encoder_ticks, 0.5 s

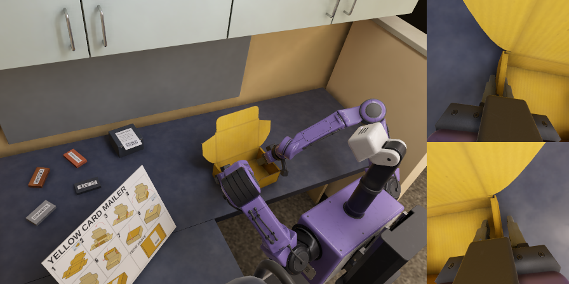R joints 135 21 47 118 -77 -62 113, 503 -80 38, 50 -4 -87, -7 -100 0, 40. L joints 147 23 27 123 -93 -36 100, 524 152 28, 55 -5 -83, -8 -100 0, 13. Torso joints 537. Base. Camera -154 815 1188, 53 -47 -71, -57 -81 11
3584,2289,2586,3389,1170,1342,3331,40,3718,2307,2350,3453,993,1635,3187,13,537,0,0,2048

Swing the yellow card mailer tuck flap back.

3678,2400,2700,3351,1435,1158,2969,52,3705,2306,2348,3451,957,1637,3216,4,536,0,0,2048
